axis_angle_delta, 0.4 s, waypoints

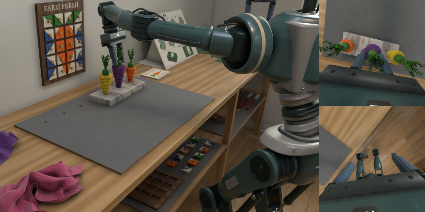R 396 -131 1143, 0 0 -100, 0 -100 0, 110. L 523 453 955, -21 -16 -96, -60 80 -1, 39. Base. Camera -727 862 1366, 82 -40 -42, -41 -91 6

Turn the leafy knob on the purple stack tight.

right position: -0.1 0.0 0.0
left position: -0.4 0.2 0.1; rotation: 0.00 0.01 1.00 54.9
base: 0.0 0.0 0.0
